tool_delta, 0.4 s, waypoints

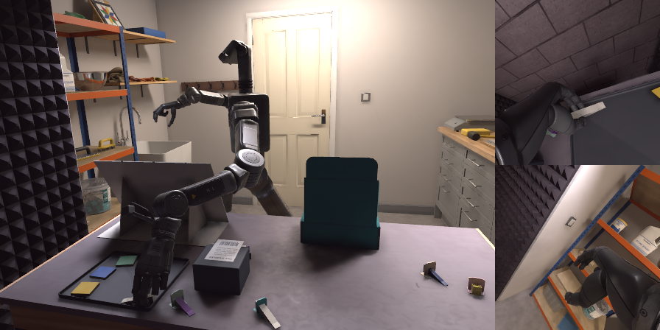R -463 210 1848, -40 91 -13, -86 -42 -29, 57, tips 15 10 124, 24 83 126, 7 83 125, -10 40 67, -21 39 59. L -264 492 720, -19 98 1, 4 0 100, 15, tips 15 -32 125, 24 -61 126, 6 -63 125, -10 -41 66, -21 -40 59. Base. Camera 1414, -1 24 97, 100 4 0

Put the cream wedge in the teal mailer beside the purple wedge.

R500500500500500500501t500500500i500500500m500500500r500500500l500500499 L500502501500500500485t500494498i499505499m500504499r500500500l500500499
